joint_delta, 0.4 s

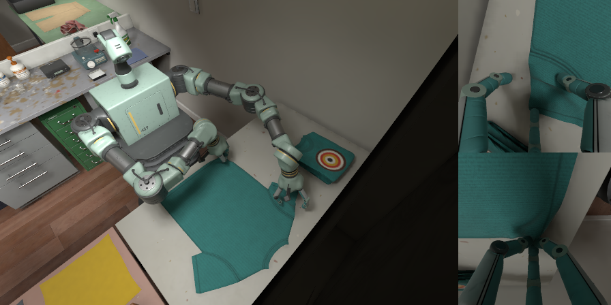R joints 83 -1 -85 106 -129 94 108, 361 170 35, 0 32 -95, -87 47 16, 0, tips 0 -12 146, 3 3 148, -6 1 149. L joints 94 21 -104 51 -110 81 -112, 718 214 32, 28 0 -96, -48 -86 -14, 84, tips 0 50 147, 43 -25 147, -43 -25 146. Torso joints 248. Base. Camera 896 -237 901, -48 39 -78, 69 72 -6

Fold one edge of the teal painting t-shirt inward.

R500500500500500500500551t500530478i461476458m541479457 L487497501493499489502499t500500500i500500500m500501500 B500500500
